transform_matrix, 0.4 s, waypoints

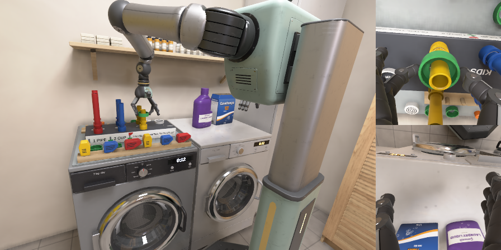R 325 -351 211, 0 0 -100, 0 100 0, 126, tips 0 -75 145, 23 74 147, 0 74 147, -23 74 147. L 604 226 163, 1 0 -100, 17 99 1, 52, tips 0 37 145, 23 -77 145, 0 -33 147, -23 -86 142. Base. Camera -304 613 409, 75 -58 -30, -59 -80 6
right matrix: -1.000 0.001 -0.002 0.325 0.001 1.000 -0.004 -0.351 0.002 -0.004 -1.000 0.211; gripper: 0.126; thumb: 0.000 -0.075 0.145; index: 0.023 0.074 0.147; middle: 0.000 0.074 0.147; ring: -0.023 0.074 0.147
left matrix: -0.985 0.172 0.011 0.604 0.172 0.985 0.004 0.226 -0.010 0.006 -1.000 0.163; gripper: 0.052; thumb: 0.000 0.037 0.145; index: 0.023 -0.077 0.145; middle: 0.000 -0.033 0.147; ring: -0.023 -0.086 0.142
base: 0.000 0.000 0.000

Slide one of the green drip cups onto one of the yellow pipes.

right matrix: -1.000 0.001 -0.002 0.325 0.001 1.000 -0.005 -0.351 0.002 -0.005 -1.000 0.211
left matrix: -0.985 0.172 0.013 0.603 0.172 0.985 0.005 0.227 -0.012 0.007 -1.000 0.134; gripper: 0.037; thumb: 0.000 0.031 0.144; index: 0.023 -0.079 0.144; middle: 0.000 -0.023 0.145; ring: -0.023 -0.089 0.140
